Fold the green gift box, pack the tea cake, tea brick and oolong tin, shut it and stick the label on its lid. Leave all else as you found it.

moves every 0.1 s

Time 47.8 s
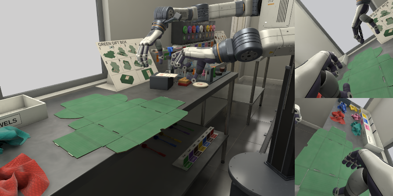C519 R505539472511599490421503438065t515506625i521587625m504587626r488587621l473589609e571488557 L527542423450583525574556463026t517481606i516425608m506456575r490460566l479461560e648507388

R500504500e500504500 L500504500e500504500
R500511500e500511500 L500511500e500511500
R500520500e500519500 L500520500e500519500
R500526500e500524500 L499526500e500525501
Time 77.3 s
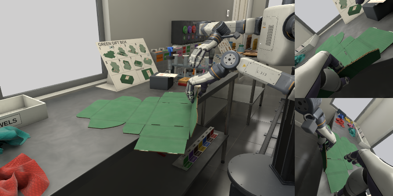C519 R567550503481597485424476440096t515487623i521606624m504606626r487606622l472605602e591508609 L549578463485599507592517464000t515462624i522448626m504450624r488452621l472451610e639556398

hold
L502501502500502500500
L505502504500503500500
L508501506500503500500
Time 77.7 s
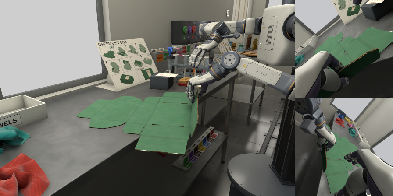C519 R567550503481597485424476440096t515487623i521606624m504606626r487606622l472605602e591508609 L550578464485599507591517462000t515461624i522448626m504450624r488453621l472451610e639556397

L509500508500503500500
L509500510
L509501511500502500500i497518491r501503499
L509500512500502500500
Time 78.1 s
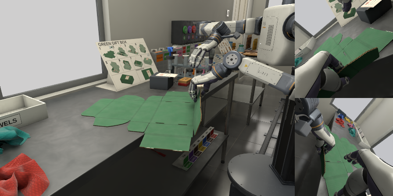C519 R567550503481597485424476440096t515487623i521606624m504606626r487606622l472605602e591508609 L553579467484598508590517459000t516461624i522448626m504450624r488453621l472451610e640556398

L509500513500502500500
L508500514500502500500
L507500514500502499500
L507500514500502499500
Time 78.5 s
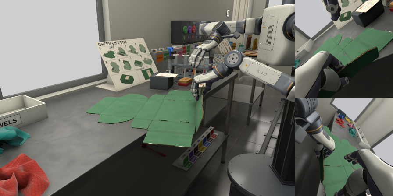C519 R567550503481597485424476440096t515487623i521606624m504606626r487606622l472605602e591508609 L556579473485599508589517457000t516461624i522448626m504450624r488454621l472451610e639559400

L506499513500502500500
L503499510
L499500506500501500500
L497500503t500473487i497519491r500501499
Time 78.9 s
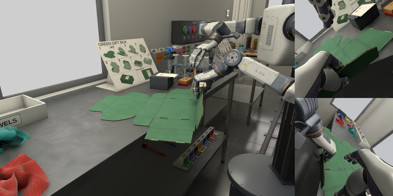C519 R567550503481597485424476440096t515487623i521606624m504606626r487606622l472605602e591508609 L558578477485598508588517456000t516461624i522448626m504450624r488454621l472451610e638561402

L496500501500501500500
L498500501
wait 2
L500500500
hold
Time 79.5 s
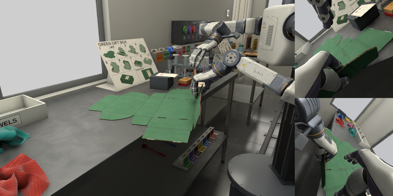C519 R567550503481597485424476440096t515487623i521606624m504606626r487606622l472605602e591508609 L557578477485598509588517455000t515461624i521448626m504450624r488453621l472451610e637561402

Re500495500
Re499482499 Le500502502
Re500471498
Re500469497 Le499503501
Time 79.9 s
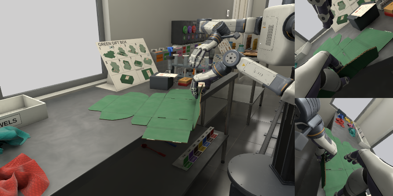C519 R567551503481597485424476440096t515487623i521606624m504606626r487606622l472605602e591502609 L557579477485598509588517455000t515461624i521448626m504450624r488453621l472451610e637562403

Re500479496
hold
hold
hold
